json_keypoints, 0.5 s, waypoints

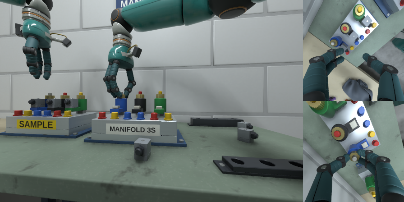R 506 141 129, 0 1 -100, -87 49 1, 17, tips 0 -17 146, 12 17 147, -12 17 147. L 463 397 194, 1 0 -100, -77 -63 -1, 45, tips 0 31 145, 12 -31 147, -12 -31 146. Base. Head 6 0. Camera 183 9 104, 99 10 0, 10 -99 0
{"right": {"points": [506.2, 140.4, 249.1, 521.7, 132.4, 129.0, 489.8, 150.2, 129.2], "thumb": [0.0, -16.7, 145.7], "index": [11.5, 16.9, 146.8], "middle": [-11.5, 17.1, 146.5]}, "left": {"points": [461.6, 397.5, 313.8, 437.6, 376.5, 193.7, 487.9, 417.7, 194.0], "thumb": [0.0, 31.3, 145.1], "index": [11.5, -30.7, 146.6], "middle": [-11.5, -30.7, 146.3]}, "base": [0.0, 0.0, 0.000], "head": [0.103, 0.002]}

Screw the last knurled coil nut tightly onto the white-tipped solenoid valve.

{"right": {"points": [504.2, 139.2, 248.9, 503.6, 130.0, 128.8, 503.9, 150.2, 129.0], "thumb": [0.0, 3.8, 136.5], "index": [11.5, 1.2, 140.6], "middle": [-11.5, 0.8, 140.5]}, "left": {"points": [461.6, 397.7, 313.7, 437.5, 376.6, 193.6, 488.1, 418.0, 193.9], "thumb": [0.0, 32.0, 145.2], "index": [11.5, -30.8, 146.5], "middle": [-11.5, -30.3, 146.4]}, "base": [0.0, -0.1, 0.000], "head": [0.103, 0.000]}
